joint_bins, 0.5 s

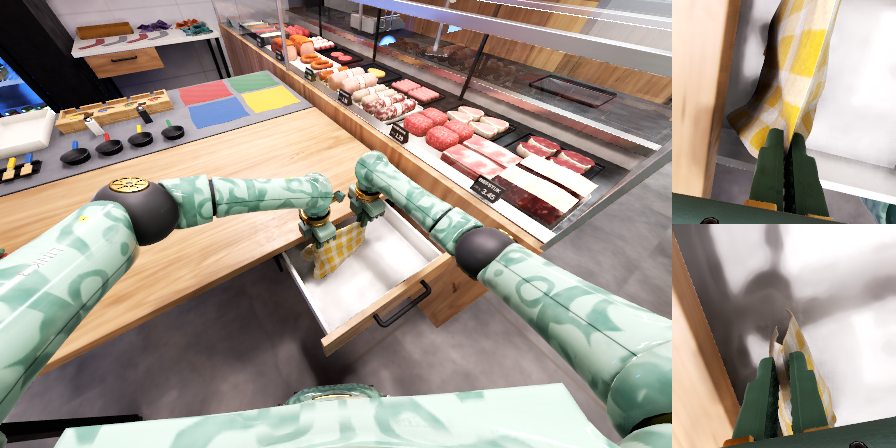R joints 59 10 -50 60 77 -110 -48, 580 -117 810, 4 2 -100, -87 -48 -5, 10. L joints 84 7 -105 71 103 -83 32, 509 20 809, 3 2 -100, -87 -50 -4, 4. Torso joints 323. Base. Head -4 52. Camera 147 -6 1352, 62 -4 -78, -7 -100 0

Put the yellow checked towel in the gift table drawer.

125 123 125 112 111 157 108 14 119 123 124 115 113 137 124 5 128 128 128 128 128 128
